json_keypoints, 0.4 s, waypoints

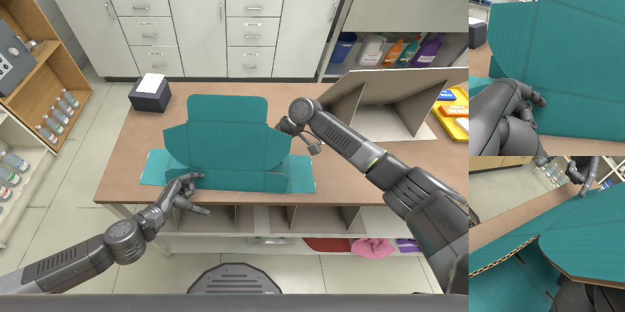R 443 -90 852, 1 -1 -100, -29 96 -1, 74, tips 15 -13 122, 15 108 123, 6 44 74, -10 40 66, -21 39 60. L 332 89 890, 27 -78 -56, -96 -20 -18, 66, tips 15 12 123, 15 -95 126, 6 -44 74, -10 -40 66, -21 -39 60. Base. Head 0 55. Camera 62 1 1453, 57 0 -82, 0 -100 0
{"right": {"points": [442.7, -89.7, 972.0, 456.8, -135.2, 852.4, 430.1, -45.6, 851.7], "thumb": [15.0, -12.6, 122.4], "index": [15.1, 108.1, 122.6], "middle": [6.1, 43.8, 74.1], "ring": [-9.8, 40.1, 66.4], "little": [-21.1, 38.7, 59.6]}, "left": {"points": [300.2, 182.8, 957.3, 290.6, 80.1, 882.3, 373.7, 97.3, 897.7], "thumb": [15.1, 11.9, 123.1], "index": [15.4, -95.1, 125.8], "middle": [6.2, -43.5, 74.1], "ring": [-9.8, -39.9, 66.0], "little": [-21.3, -39.2, 59.6]}, "base": [0.0, 0.0, 0.000], "head": [0.000, 0.960]}

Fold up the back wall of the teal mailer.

{"right": {"points": [440.8, -90.9, 964.3, 451.6, -128.6, 844.3, 429.3, -53.8, 844.2], "thumb": [16.1, -7.6, 123.7], "index": [17.0, 108.1, 121.6], "middle": [6.1, 43.8, 74.0], "ring": [-9.7, 40.6, 65.7], "little": [-20.8, 38.7, 59.6]}, "left": {"points": [301.3, 182.4, 957.0, 290.3, 79.4, 882.0, 375.6, 97.0, 897.4], "thumb": [15.1, 11.6, 123.1], "index": [15.6, -98.9, 125.5], "middle": [6.2, -43.5, 74.0], "ring": [-9.9, -39.9, 66.1], "little": [-21.1, -39.2, 59.7]}, "base": [-0.1, -0.1, 0.000]}
